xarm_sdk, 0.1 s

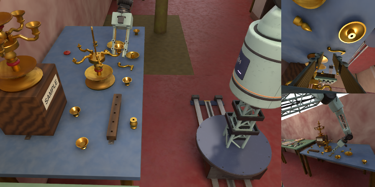R 775 -239 76, 8 69 -72, -100 9 -1, 44. Base. Camera 595 912 784, 3 -74 -67, -100 -4 0
arm.set_servo_cartesian([775.1, -239.5, 76.3, -179.0, 43.9, -94.7])
arm.set_gripper_position(214)
base.move(0.0, 0.0, 0.0)

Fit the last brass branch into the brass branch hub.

arm.set_servo_cartesian([775.1, -237.5, 69.8, -179.0, 43.8, -95.5])
